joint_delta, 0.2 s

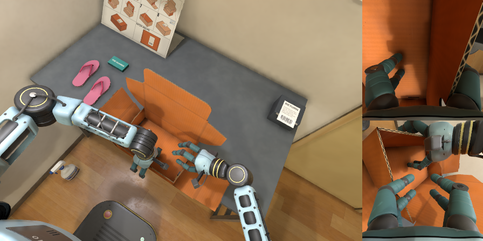R joints 68 55 -77 95 132 -55 -64, 485 -84 870, -2 86 -51, 14 51 85, 30, tips 18 -23 131, 19 23 131, -19 23 131, -19 -22 131. L joints 83 21 -96 100 82 -83 79, 413 15 776, 0 0 -100, -100 1 0, 82, tips 19 52 131, 19 -47 131, -19 -47 131, -19 49 131. Torso joints 588. Base. Camera 273 -131 1564, 42 15 -90, 52 -85 11

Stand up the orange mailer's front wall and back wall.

R479517507539473560450501t500500500i500500500m500500500r500493501 L491494498479510501483501t500499500i500499501m500499500 B500500500
